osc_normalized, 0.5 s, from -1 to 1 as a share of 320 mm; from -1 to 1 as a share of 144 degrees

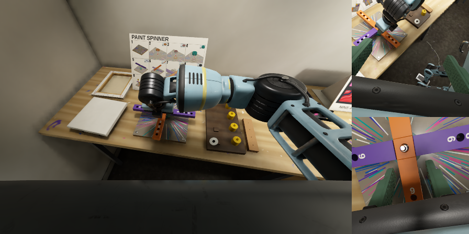R 497 60 88, 34 -4 -94, -12 -99 0, 46. L 284 268 425, 31 -75 -58, -92 -38 1, 110. Base. Head 0 53. Camera 163 0 505, 60 0 -80, 0 -100 0

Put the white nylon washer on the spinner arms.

[-0.147, -0.317, 0.075, -0.030, 0.048, 0.285, 0.05, 0.000, 0.000, 0.000, 0.000, 0.000, 0.000, -1.00, 0.000, 0.000, 0.000, 0.000, 0.000]
